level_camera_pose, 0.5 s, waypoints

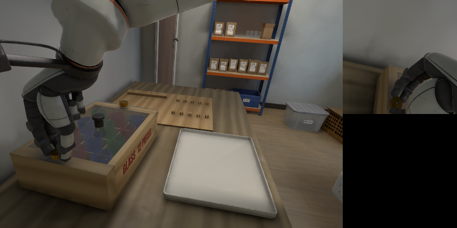R -217 251 345, -1 100 -3, -80 1 59, 20, tips 20 44 176, 34 86 178, 9 85 177, -14 60 80, -31 59 72. Base. Camera 376, 2 42 91, 100 -6 0
R446563336499600497420501559020t500500500i500500500m500500500r500500500l500500500 B500500500

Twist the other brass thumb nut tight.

R446563336499600499472501596005t502513496i499494498m500494498l501500500
